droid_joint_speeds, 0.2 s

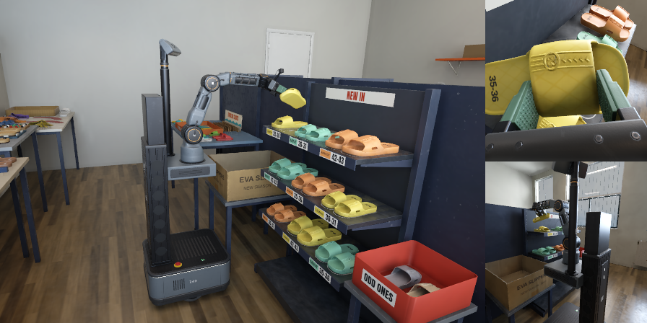R joints 0 14 79 110 -63 64, 592 -161 1265, 43 -84 -32, -79 -53 32, 69. Torso joints 449. Base. Camera -360 -1817 1375, 37 89 -27, 93 -37 3

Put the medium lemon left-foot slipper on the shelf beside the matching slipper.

[0.47, 0.34, -0.78, 0.98, -0.50, 0.12, 0.37, 0.000, 0.000, 0.000, 0.00]
